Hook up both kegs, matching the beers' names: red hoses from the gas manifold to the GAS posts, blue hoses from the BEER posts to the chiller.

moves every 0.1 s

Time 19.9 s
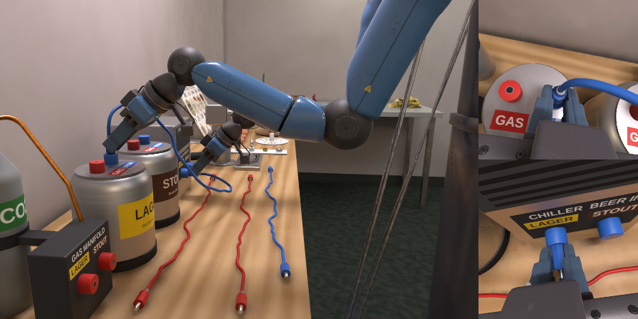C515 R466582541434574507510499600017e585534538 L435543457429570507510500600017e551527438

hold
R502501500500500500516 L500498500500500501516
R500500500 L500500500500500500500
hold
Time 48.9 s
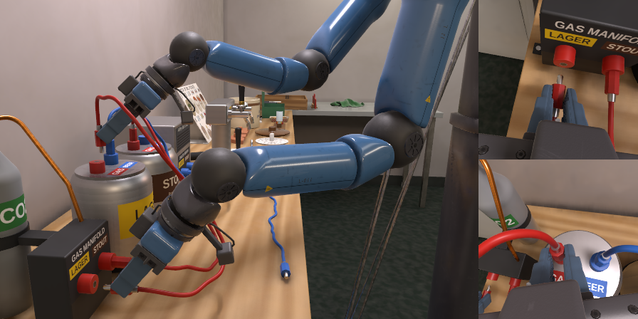C515 R436536442429568482475500597017e542506499 L458582389436577506510500600017e567532421

R495504498 L494497502
R495505498 L494498502
R496505498 L495499501
R498504499500500501500 L494499500
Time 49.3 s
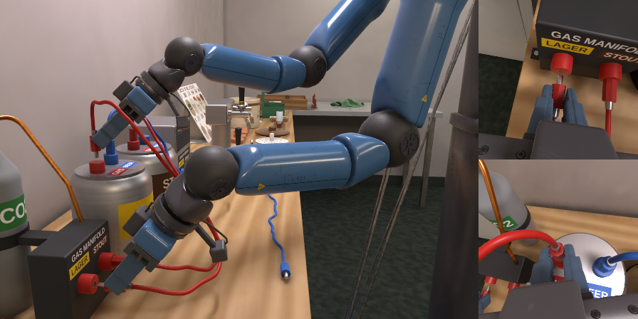C515 R434538441429568482475500597017e540504499 L455581389436577506510500600017e565531421

R500505500 L494499501
R501506500 L494499501
R500506500 L494499501
R500508501500500499500 L493499501500500501500
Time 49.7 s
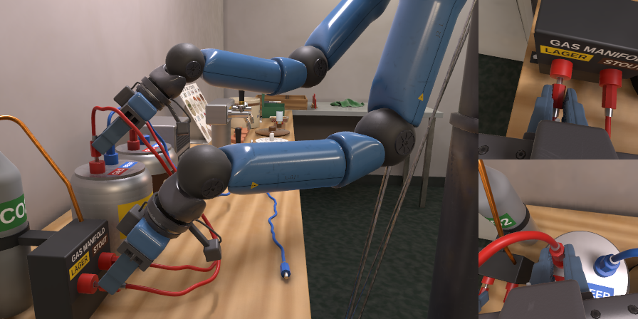C515 R434541441429568482475500597017e541504499 L453581389437577506510500600017e563531420

R500509501 L490499501
R499513501501501497500 L487499501500500502500
R499518502502501495500 L485499501500500503500
R499521503501500495500 L482499501500500504500
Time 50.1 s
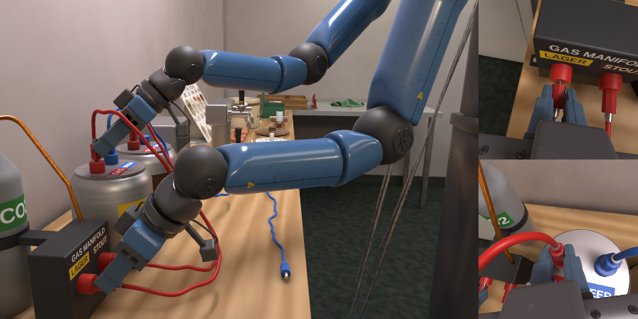C515 R434542441429568482476500597017e540502498 L452581389436577506509500600017e561530419

R499526503501500494500 L478498501500500504500
R499530504502501493500 L476498501500500504500
R499532504503501492500 L476498501500500505500
R499530504
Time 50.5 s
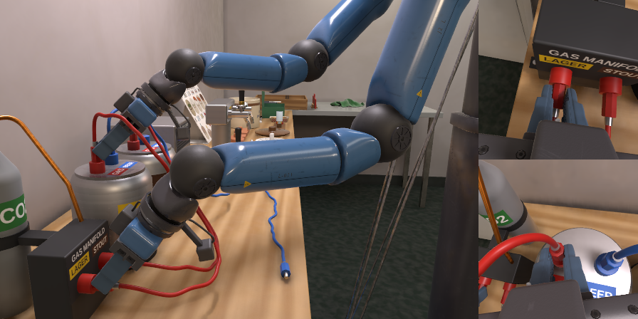C515 R434543441429568483476500597017e538501497 L451581390436577506509500600017e559529419

hold
hold
R499520503501500495500 L485499500500500504500
R500511501501499497500 L493499500500500502500
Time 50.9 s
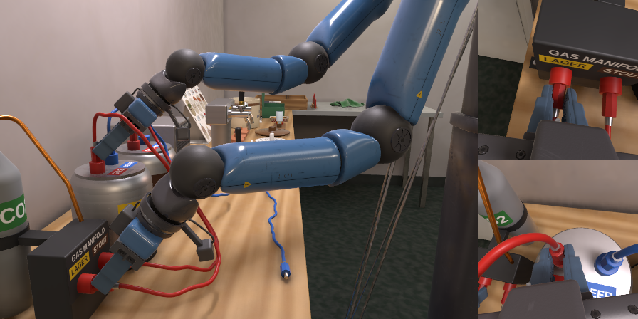C515 R434543441429568482476500597017e539502498 L451581390436577506509500600017e559530419

R500504501501499499500 L499499500500500501500
R500498500500500501500 L502499501500501500500
R499496501 L503499501
R499495501500500501500 L503500502
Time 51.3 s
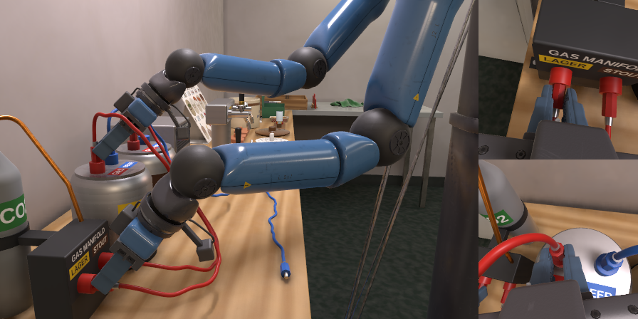C515 R434543441429568482475500597016e541504499 L451581390436577506510500600017e561530420

hold
hold
R499497501500500501516 L502500501500500499516
R500499501 L500500501500500500500
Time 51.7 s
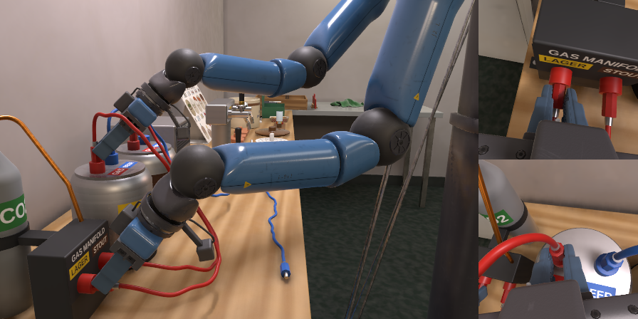C515 R434543441429568482475500597016e541504499 L451581390436577506509500600017e561530420

R500500501500500500500
hold
hold
hold
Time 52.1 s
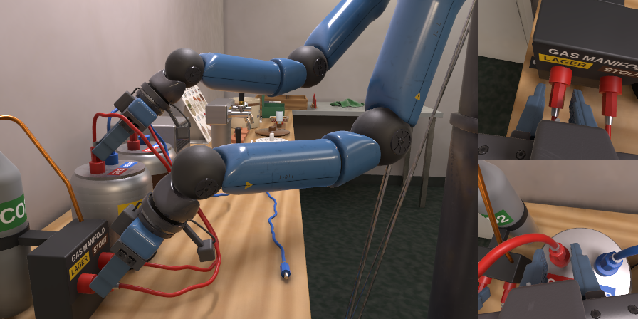C515 R434543441429568482475500597032e541504499 L451581390436577506509500600033e561530420

hold
hold
R508494503500501500500 L507492500499500500500
R517488507500503500500 L515485500498501500500
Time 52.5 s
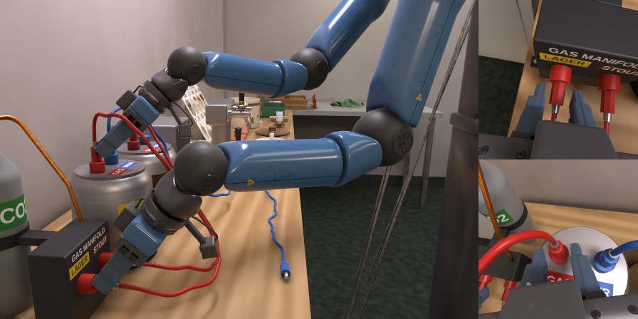C515 R436542442429568483476500597032e542505499 L453579389436577505510501600033e562531420

R525488513500506500500 L520483501494503500500
R530491518500509500503 L523483503490504501503
R535497525500514499500 L526485506486506500500
R538502531500519499504 L528488507481508499504
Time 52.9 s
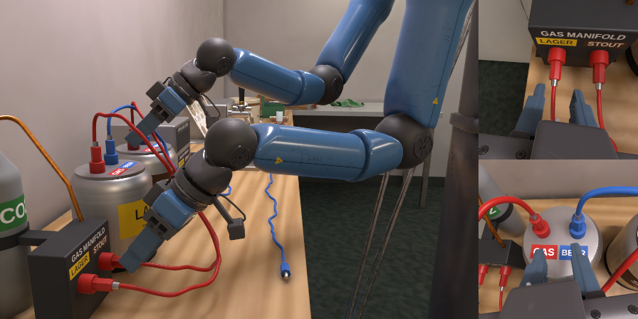C515 R450539452428569495493500600032e552515503 L464572391436577496517519597037e572533425

R541507536500523499500 L529492508477510498500
R543511539500526498506 L530495509475511496500
R544512540500527498500 L530496510475512494500
R545513541500528498500 L530496510475512492503
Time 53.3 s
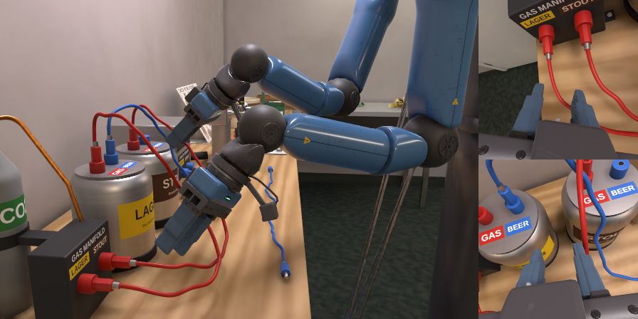C515 R469543469433571521531501595038e563523508 L477570396440577478536551578040e587534431

R544514542500527498500 L530497511476511490500
R541514543500525499504 L529497511477510489500
R536515545500524499500 L526498512479510488500
R532516548500522498500 L525500513481510487504
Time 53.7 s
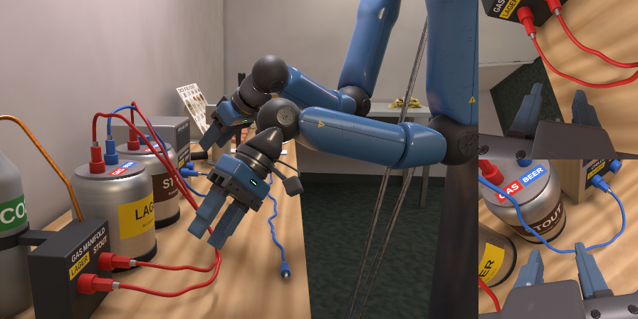C515 R486549488446572543563501577042e572528515 L490569401449576461557564551044e598533432

R527516550500520498500 L523502514484509487500
R523517552500519499503 L522503515485508487500
R520518553500518499500 L521503515486507486500
R519518553499516499500 L520503515488507486503
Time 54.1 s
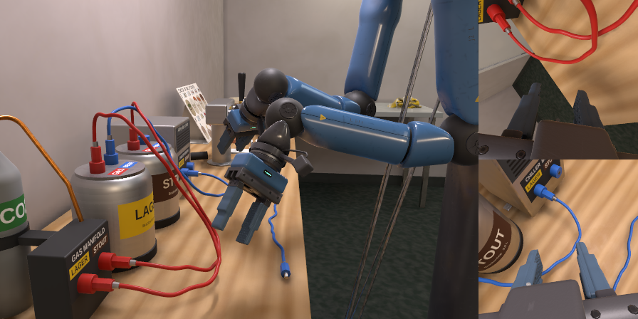C515 R496557512461573556582500557045e579532525 L499570408459576449575559528047e602532429

R519518553499516499500 L520504516489508485500
R519517553500516500504 L520504516490508484500
R519517553500516500500 L519504515491507484500
R519517552499515500500 L518504514492507485504
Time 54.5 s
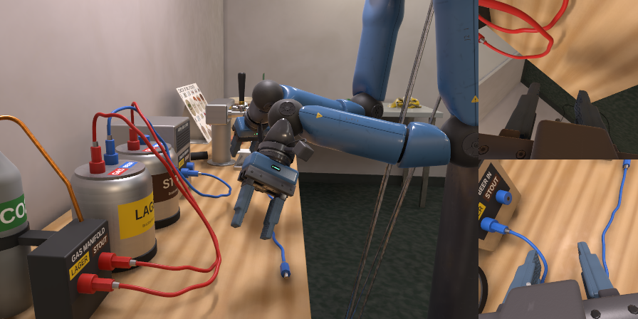C515 R504565535476574562594501535049e587534533 L508572415471576442590542510051e602533426

R518517552500513500500 L515504513493506486500
R518517551500512500503 L513504512494506486500
R518517551500511499500 L510505511495505487500
R517517551500510499500 L508506511496505488503
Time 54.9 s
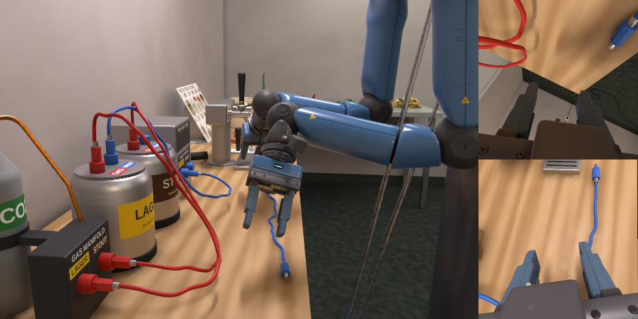C515 R512573559488575565598500518052e595534538 L513574420481575437597524499054e598533425

R516517551500509500500 L506509512497505488500
R514515549500509500503 L506510512497504488500
R512512542500509500500 L505510512498504489500
R510510535500508500500 L504510511499504491500
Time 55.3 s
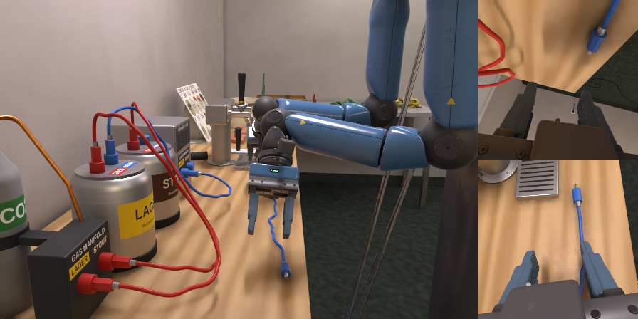C515 R518579579498576565600500503055e599534538 L516578425490575435599506491054e593534427

R507507526500506500500 L503508509499503493500
R504504517500504500500 L502506507499502495503
R501501509500502500500 L501503504500501497500
hold
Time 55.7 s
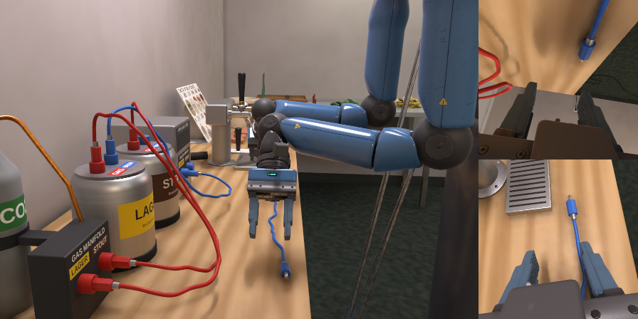C515 R519581586501576565600500498055e598534538 L516580428493575435599500489054e591534428

hold
L500500500500500500503
hold
hold
B499499500
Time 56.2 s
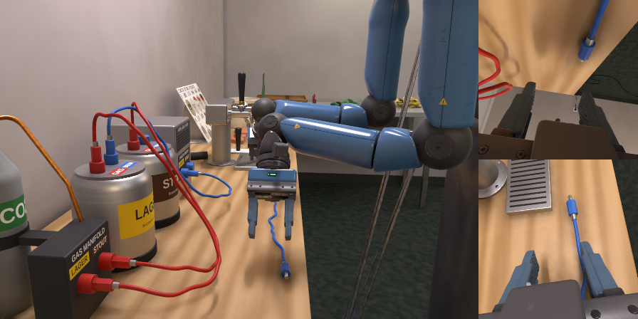C515 R519581586501576565600500498055e598534538 L516580428493575435599499489057e591534428

B496493500
B492484500
B487475500
B485471500
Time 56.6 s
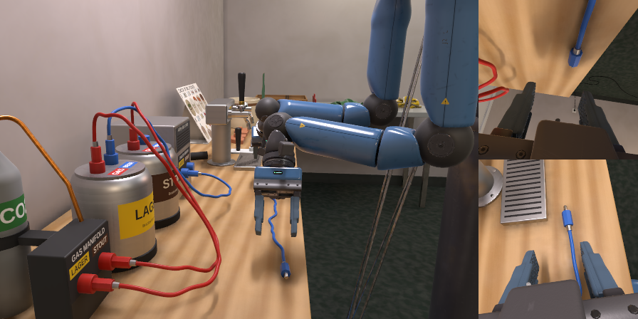C515 R523581592502576566600500498055e601534544 L521581435493576435599499489057e594534434

B486473500
B490481500
hold
hold
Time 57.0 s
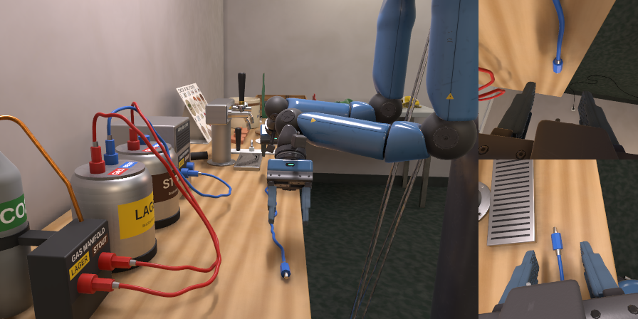C515 R529581601501576565600500498055e607534552 L526580443493575434599500489057e600534442

hold
hold
hold
hold
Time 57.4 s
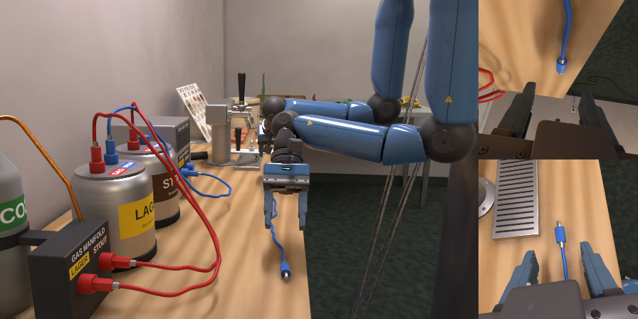C515 R527581598501576565600500498055e606534551 L525581441493576435599499489057e599534441

hold
hold
hold
hold
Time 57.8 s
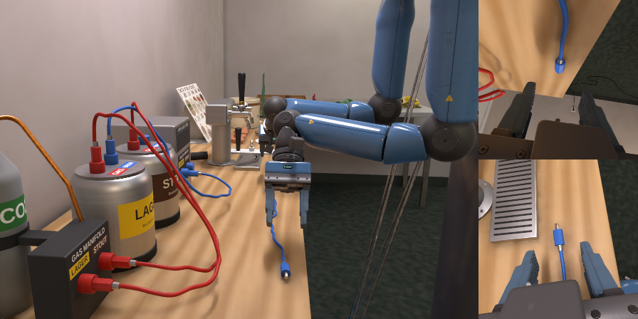C515 R528581599501576565600500498055e607534551 L525580442493575435599500489057e600534441

R500507504500500500492 L499507494500500500492
R501515511500500500481 L499514489500500500482
R501519516 L499519485
R499521516500500500476 L499522482500500500477
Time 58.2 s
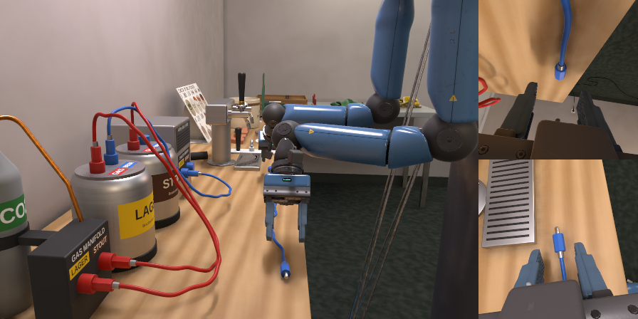C515 R528588604502576565600500498034e605534551 L525587436493575435599499489046e601534441

R499521514 L499523482
R500519513 L498521484
R500516510 L498517488500500501500
R500513507500500500492 L499513492500500501489
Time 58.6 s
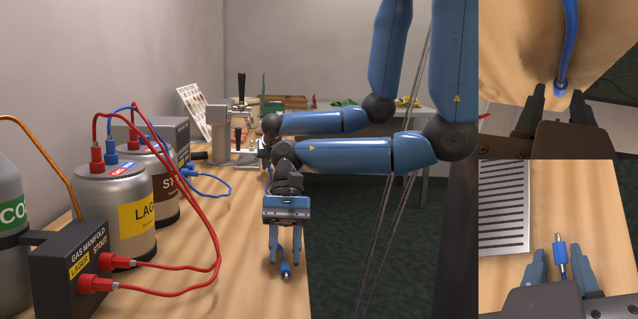C515 R528596609502576565600499498025e603534552 L524596430493575435599500489027e601534442

R501508504 L500509496
R501505501500500501477 L500505499500500500477
L500502500
R500502499
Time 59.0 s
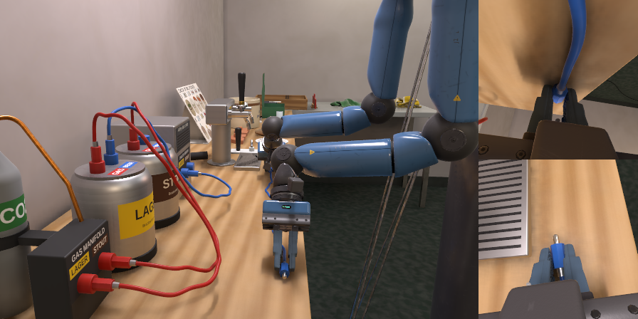C515 R528597610501575566600501498017e602534552 L524598429493575435599500489017e601534442

hold
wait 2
R499493497499497499500 L499491504501499503500
R497485495499494499500 L496481508501497507500
R495481493500491500500 L490473513502496512500
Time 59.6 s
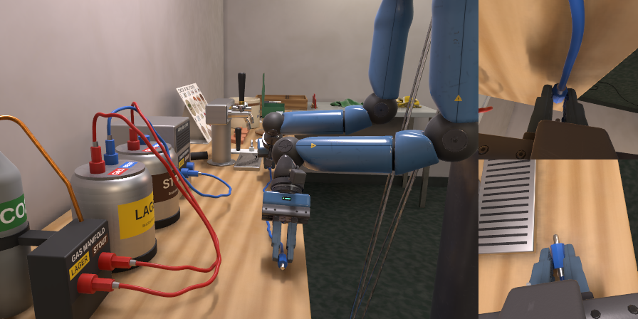C515 R526593609498576565600500504017e604534552 L522592431489575435599508492017e602534441

R493482491500488500500 L485469518503495516500
R490484488500485500500 L480466524504493520500
R487486486500482500500 L474465529507491524500
R485489485500480501500 L470465532510491525500
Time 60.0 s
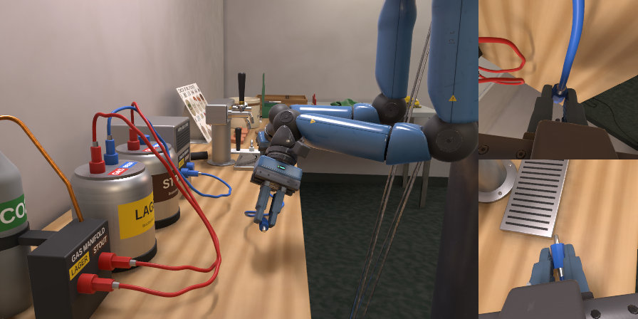C515 R522586603482576563596500529017e610534551 L512577443472574439592540506017e601534441

R484492484500479501500 L468466534512491526500
R484492483500479500500 L468467535515491526500
R483492482500481500500 L469467535517492524500
R481492480500483500500 L468468535519492522500
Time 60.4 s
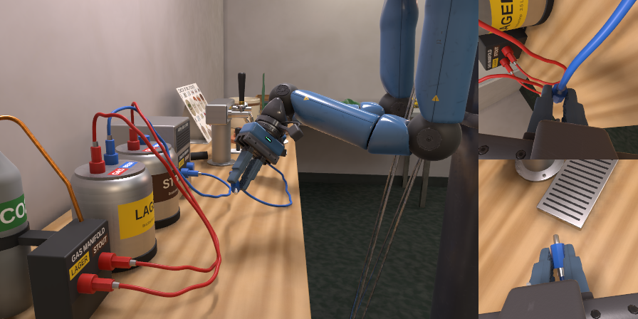C515 R514583595464576554583500556017e615534550 L498562458451572451568567530017e594534444

R478493478499485500500 L467470535522492521500
R476493476499485500500 L466472535524492519500
R474494476500485500500 L465474534525492517500
R474496475500483500500 L464474535526493515500
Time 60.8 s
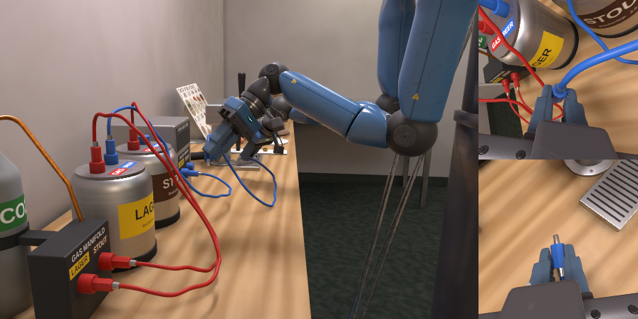C515 R504580584452576544567500574017e612534551 L483550473436570470543566562017e586534450

R474497474499481500500 L464475535527493513500
R473498473499479501500 L463477536528493510500
R473500473500477501500 L462479536529494508500
R473501474500478500500 L462481535528494506500
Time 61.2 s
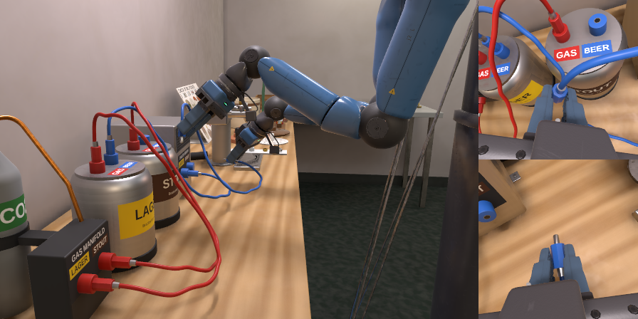C515 R492580572440576526540500592017e608534551 L466540489427568492526538588017e574531456

R473502475499479500500 L463485533526495503500
R474503476499482500500 L464490529522496501500
R476502478500486500500 L466495526519497500500
R480502481500490500500 L471499521514498500500
